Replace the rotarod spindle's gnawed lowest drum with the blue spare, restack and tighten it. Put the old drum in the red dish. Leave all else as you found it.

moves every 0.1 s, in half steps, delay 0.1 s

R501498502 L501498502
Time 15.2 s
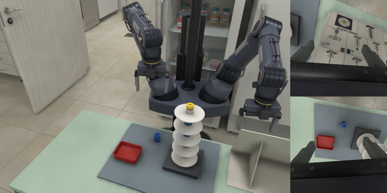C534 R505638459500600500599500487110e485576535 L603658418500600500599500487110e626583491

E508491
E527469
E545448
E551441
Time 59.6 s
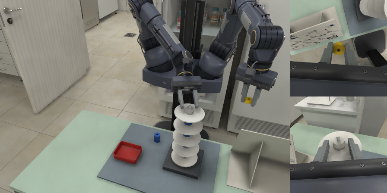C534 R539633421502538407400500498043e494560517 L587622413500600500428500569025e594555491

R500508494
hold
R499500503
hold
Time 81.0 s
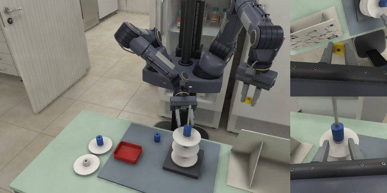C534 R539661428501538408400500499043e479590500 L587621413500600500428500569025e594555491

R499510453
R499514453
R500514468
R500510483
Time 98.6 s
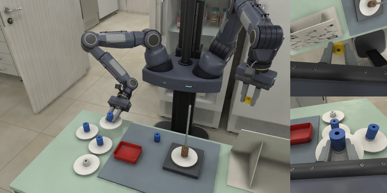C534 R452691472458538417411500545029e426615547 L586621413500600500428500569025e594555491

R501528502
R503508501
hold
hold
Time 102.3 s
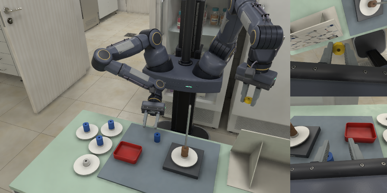C534 R505684451483537409402499518043e445626515 L587621413500600500428500569025e594555491

R596496448500482500500e560498449
R596494448499484498500
R592496450499484498500
R584496451500484500500
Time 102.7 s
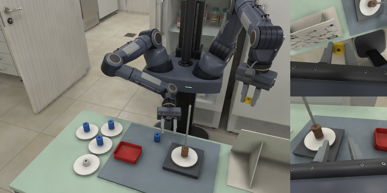C534 R526684439494537407400500506043e458627504 L587621413500600500428500569025e594556491

R565500456500488500500
R542504458500492500500
R518508463
R507506478
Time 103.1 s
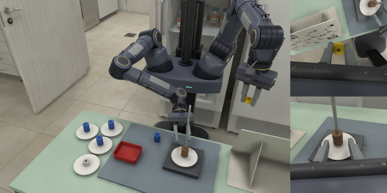C534 R538685429501537407400499498043e468628498 L587621413500600500428500569025e594556491

hold
hold
hold
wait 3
R497498503
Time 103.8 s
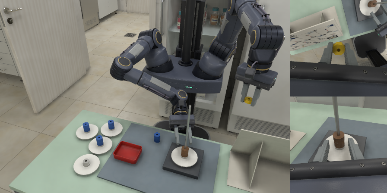C534 R539685427501537407400499498043e470629497 L587621413500600500428500569025e594556491

hold
hold
hold
R500506477
R499512453501500497500
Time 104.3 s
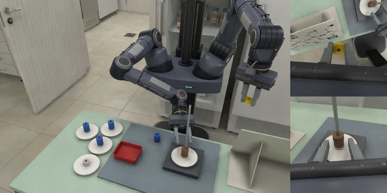C534 R539685427501537407400499498043e469629497 L587621413500600500428500569025e594556491

R501514452
R500512468
R500508483
R499504496
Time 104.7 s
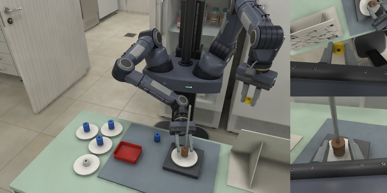C534 R539688418502538407400500498043e472631496 L587621413500600500428500569025e594556491

hold
hold
R500498500500500500460
R500498500500500500460
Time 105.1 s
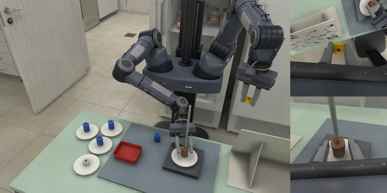C534 R539689417502538407400500498043e472631496 L587621413500600500428500569025e594556491

R501498502500500500460
hold
R499498503500500500471
hold
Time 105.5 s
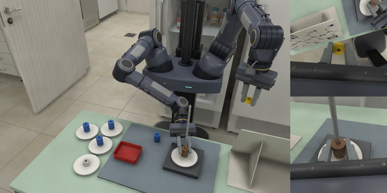C534 R539689417502538408400500498028e473631496 L587621413500600500428500569025e594556491

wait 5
R499474503
R499448503
R499418503
R498402501
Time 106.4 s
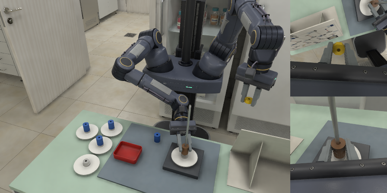C534 R539684417502538408400500498028e472628496 L587621413500600500428500569025e594556491

R501392502
R501392502
R501390502
R501390502
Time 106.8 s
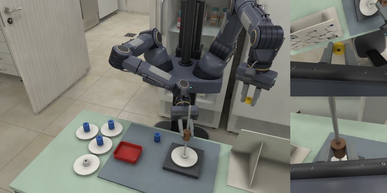C534 R539662417502538408400500498028e469613498 L587621413500600500428500569025e594556491

R501388502
R499392503
R498392501
R501402502
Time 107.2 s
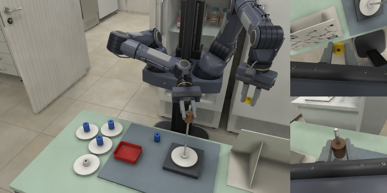C534 R539639417502538408400500498028e468597502 L587621413500600500428500569025e594556491

R501418502
R497440503
R487452505
R471462507
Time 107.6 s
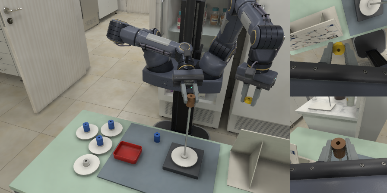C534 R539621417502538408400500498028e469587507 L587621413500600500428500569025e594556491

R444496511498504501500
R422530515498508501500
R416560515500510500500
R418574516500514500500
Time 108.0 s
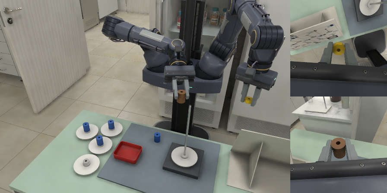C534 R528620419499537407400500501028e462585512 L587621413500600500428500569025e594556491

R422580515500516500500e459546505
R424580514500516500500
R422580515500516500500
R423578517500516500500
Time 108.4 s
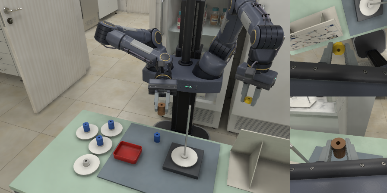C534 R511637422489538408401500512028e453593514 L587621413500600500428500569025e594555491

R423578517500516500500
R421582517500516500500
R420580516498516501500
R423578517498516501500
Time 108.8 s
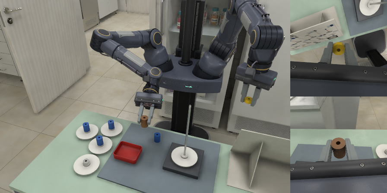C534 R494655425479538410403500523028e445603517 L587621413500600500428500569025e594555491

R427580515500518500500
R439576513501518502500
R455576511
R473572508500504500500
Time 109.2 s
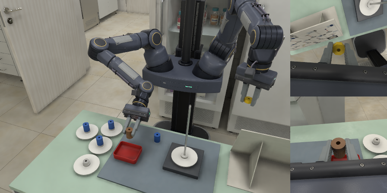C534 R478672427467537413406500535028e441615519 L587621413500600500428500569025e594555491

R487564505
R497550503
R501528502
hold
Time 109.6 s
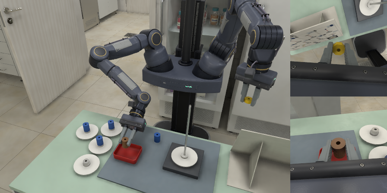C534 R474687428465537414407500537028e440626520 L587621413500600500428500569025e594555491

hold
R501498502
R501502502
R503518501
R506534500500498500500
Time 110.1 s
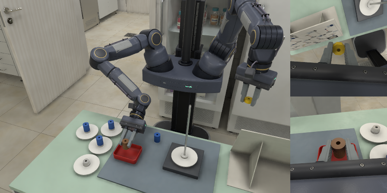C534 R474688428466537414407500537028e441627520 L587621413500600500428500569025e594555491

R508540499
R506540500
R504528500
R501514502
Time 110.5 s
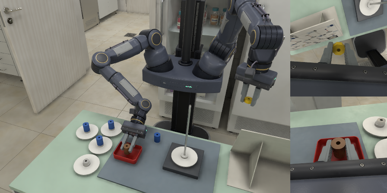C534 R475696427466537414407500536028e442633519 L587621413500600500428500569025e594555491

R501504502
R501502502500500500515
hold
hold
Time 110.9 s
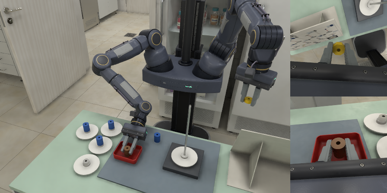C534 R476698427466537414407500536028e443635518 L587621413500600500428500569025e594555491

hold
hold
hold
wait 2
R502476506
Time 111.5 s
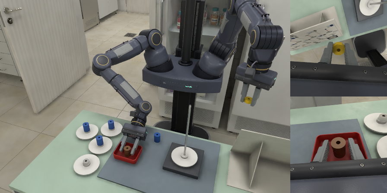C534 R476699427466537414407500536043e443635518 L587621413500600500428500569025e594555491

R505454513
R519444533500498500500
R539446551500496500500
R560468563500490500500
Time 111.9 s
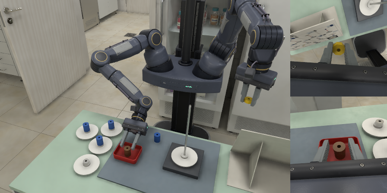C534 R477691431467538413407500536043e441629520 L587621413500600500428500569025e594555491

R578496564500484500500
R585510564500482500500
R589510564500482500500
R588510563500482500500
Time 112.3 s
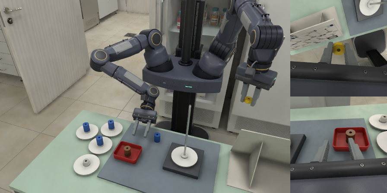C534 R492688444476538411403500526043e441630519 L587621413500600500428500569025e594555491

R580510557499484498500
R563512542499488498500e524522478
R540512521500492500500e521518483
R519508510e510508492
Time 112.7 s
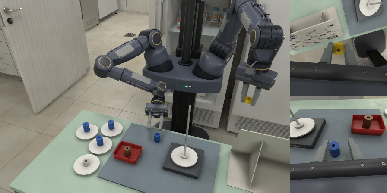C534 R509691456487538408401501515043e446636515 L587621413500600500428500569025e594555491

R506502504
hold
hold
R497516482498500501500
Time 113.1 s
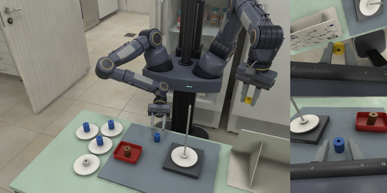C534 R512692457488538408401500513043e448637514 L587621413500600500428500569025e594555491

R496532463
R498536462
R499528475
R498516488
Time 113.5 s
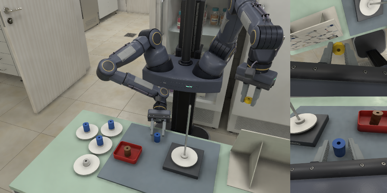C534 R511697451488537408401500513043e449640513 L587621413500600500428500569025e594555491

hold
R499502503
R501500502500500500460
R501500502500500500460
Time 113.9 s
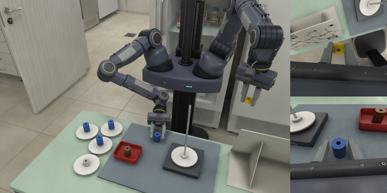C534 R511700449488537408401500513043e450641513 L587621413500600500428500569025e594555491

R501498502500500500460
hold
hold
R501498502500500500471
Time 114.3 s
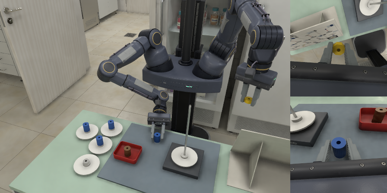C534 R511700449488537408401500513029e450641513 L587621413500600500428500569025e594555491

hold
hold
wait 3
R500472500
R502444499
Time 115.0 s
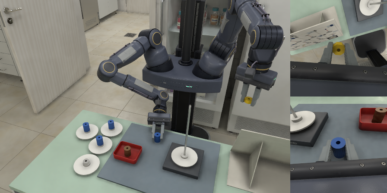C534 R511699449488538408401500513028e450641513 L587621413500600500428500569025e594555491

R507414495500498500500
R514398486
R521394477500496500500e506422487
R527392470498494501500
